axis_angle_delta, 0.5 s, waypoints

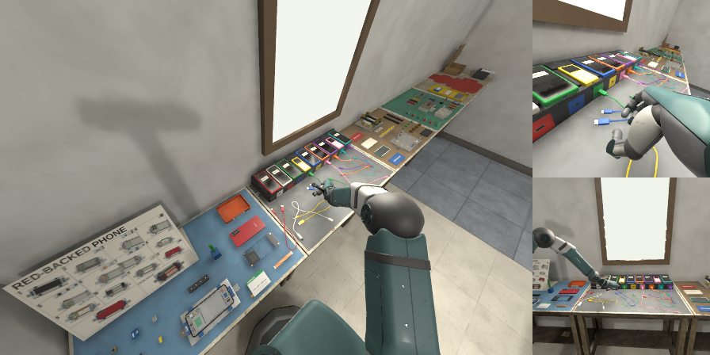R 540 506 62, -9 48 -87, 98 19 1, 15, tips 17 26 106, 17 68 108, 7 43 74. Base. Head 52 50. Camera -12 234 825, 40 51 -77, 79 -62 0

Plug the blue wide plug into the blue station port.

position: 1.4 2.7 -2.3; rotation: -0.61 -0.26 0.75 35.6; gripper: 1.5; thumb: 0.0 0.0 0.0; index: 0.0 0.0 0.0; middle: 0.0 0.0 0.0
base: 0.0 0.0 0.0
